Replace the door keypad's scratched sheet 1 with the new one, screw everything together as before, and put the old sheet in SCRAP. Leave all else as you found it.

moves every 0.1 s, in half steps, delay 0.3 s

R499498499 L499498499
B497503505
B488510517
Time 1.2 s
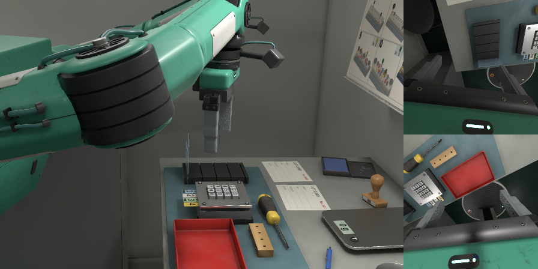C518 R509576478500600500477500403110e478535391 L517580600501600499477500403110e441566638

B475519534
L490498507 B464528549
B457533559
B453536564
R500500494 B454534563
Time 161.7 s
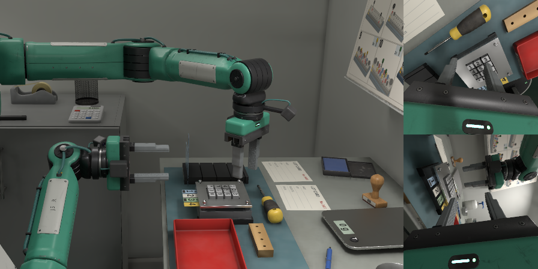C518 R486607530600500510500400501055e429649443 L525614536500600500453501412052e462566604

L472490495500454500500
L480492495500468500500
L487494496500482500500
L494496497500492500500
L497498500
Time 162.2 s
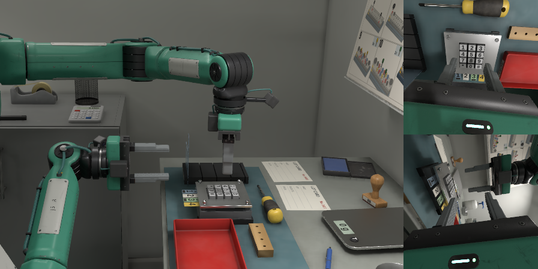C518 R486607530600500510500400501055e429649443 L517611534500600500504500400052e461567607

hold
hold
L497514500500500500523
L497528500
L497540500e499516501
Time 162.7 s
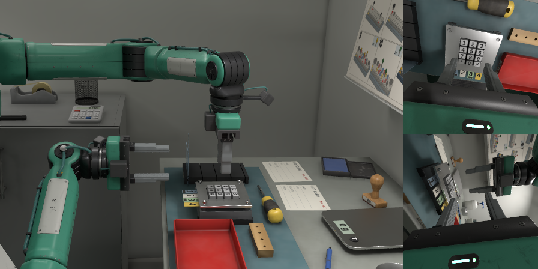C518 R486607530600500510500400501055e429649443 L516611534500600500510500400052e461567607

L497540500
L497540500
L499536499
L497530500
L497524500
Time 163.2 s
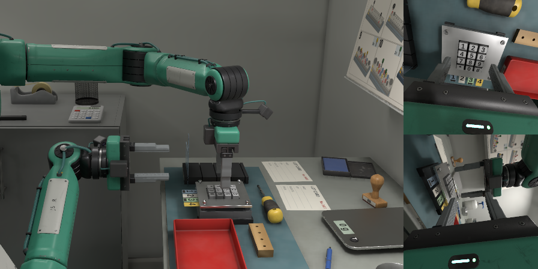C518 R486607530600500510500400501055e429649443 L515620534500600500510500400075e461571608

hold
L499502499
hold
hold
L499498501500500500460
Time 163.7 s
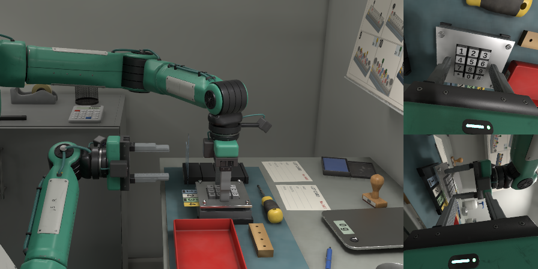C518 R486607530600500510500400501055e429649443 L515626534500600500510500400075e460574608

L499498501500500500460
L500498500500500500460
L499498499500500500490
L499498499500500500490
L499498499500500500490
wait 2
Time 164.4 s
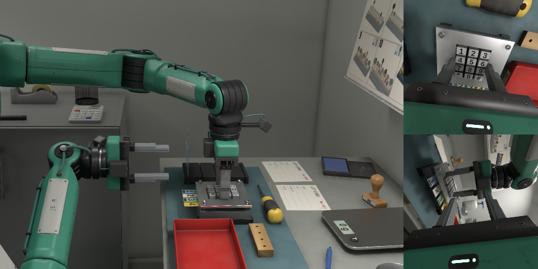C518 R486607530600500510500400501055e429649443 L515626534500600500510500400058e460574608

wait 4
L499494501
L499488501
L500486500
L499486499
L499486499
L497486500
hold
L497494500
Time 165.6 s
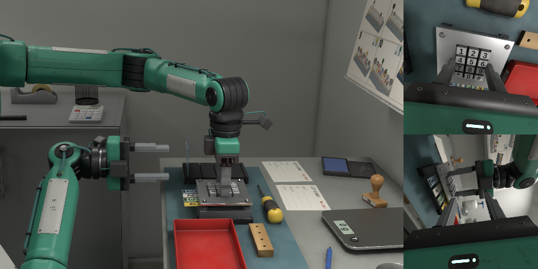C518 R486607530600500510500400501055e429649443 L516624534500600500510500400058e461573608

hold
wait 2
R497498500500500500461 L500484500
L504474507
L516470524
L529478545
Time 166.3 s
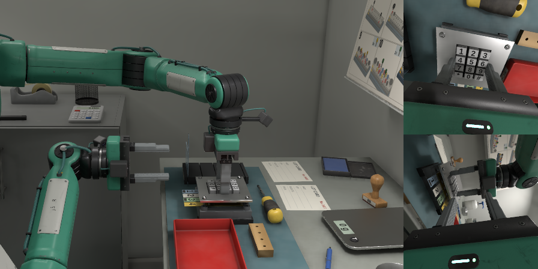C518 R486607530600500510500400501055e429649443 L515622534500600500510500400058e461572608

L537484563
L534490574e489488531
Re501500499 L522494582
L509496586
L498494586
